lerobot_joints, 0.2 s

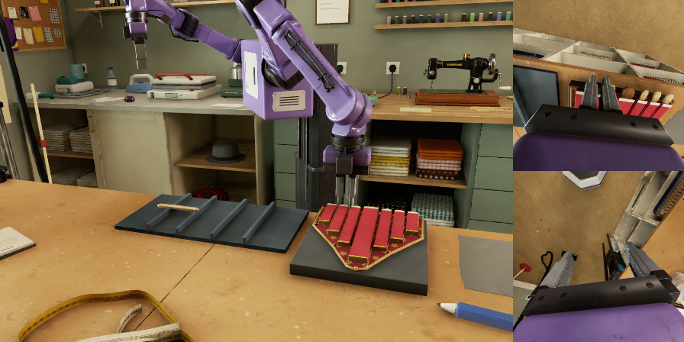R joints 119 5 90 66 69 130 -162, 487 41 314, 0 0 -100, 0 100 0, 94. L joints 143 37 -85 107 65 -54 -55, 70 662 37, 0 0 -100, -84 55 0, 11. Torso joints 779. Camera 455 1490 408, -21 -93 -31, -97 23 -3
{"right_j1.pos": 118.7, "right_j2.pos": 4.5, "right_j3.pos": 90.0, "right_j4.pos": 66.2, "right_j5.pos": 69.1, "right_j6.pos": 129.6, "right_j7.pos": -162.0, "right_grip.pos": 100, "left_j1.pos": 142.9, "left_j2.pos": 36.7, "left_j3.pos": -85.4, "left_j4.pos": 107.5, "left_j5.pos": 65.5, "left_j6.pos": -53.8, "left_j7.pos": -55.0, "left_grip.pos": 12, "t1.pos": 778.7}

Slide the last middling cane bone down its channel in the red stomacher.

{"right_j1.pos": 118.7, "right_j2.pos": 4.5, "right_j3.pos": 90.0, "right_j4.pos": 66.1, "right_j5.pos": 69.1, "right_j6.pos": 129.6, "right_j7.pos": -162.0, "right_grip.pos": 100, "left_j1.pos": 142.8, "left_j2.pos": 36.9, "left_j3.pos": -85.3, "left_j4.pos": 107.1, "left_j5.pos": 65.4, "left_j6.pos": -54.0, "left_j7.pos": -54.8, "left_grip.pos": 28, "t1.pos": 778.7}
